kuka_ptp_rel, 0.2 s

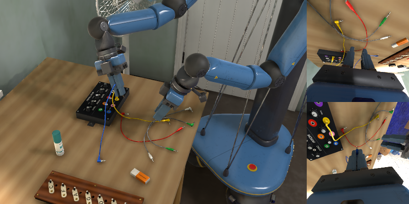R joints -5 51 45 31 -96 -36, 693 -47 131, -4 51 -86, -69 61 40, 7. L joints -10 18 97 10 -89 -30, 614 82 95, 40 -25 -88, 66 75 9, 24. Torso joints 578. Camera 1107 792 867, -42 -64 -64, -85 53 3

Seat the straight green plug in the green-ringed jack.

R: PTP_REL {A1 -0.65, A2 -1.49, A3 3.73, A4 -3.95, A5 1.31, A6 -4.68}
R: GRIP(0.0)
L: PTP_REL {A1 1.86, A2 4.22, A3 -6.01, A4 -2.01, A5 -6.31, A6 -3.74}
